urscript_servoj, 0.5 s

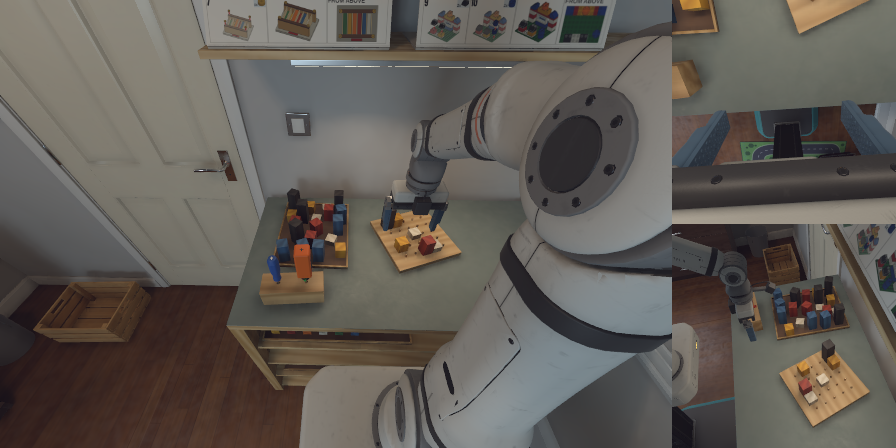R joints 4 1 121 0 57 -4, 437 -24 301, 0 0 -100, 0 -100 0, 105. Torso joints 583. Base. Camera 3 151 755, 69 1 -72, 1 -100 0
servoj([0.0634, 0.0215, 2.1205, -0.0012, 0.9998, -0.0671])
rq_move(12)
set_torso([0.583])
set_base([0.000, 0.000, 0.0000])

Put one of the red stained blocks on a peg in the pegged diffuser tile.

servoj([-0.1258, 0.2191, 1.9288, 0.0042, 0.9962, -0.0869])
rq_move(146)
set_base([0.000, 0.000, -0.0001])
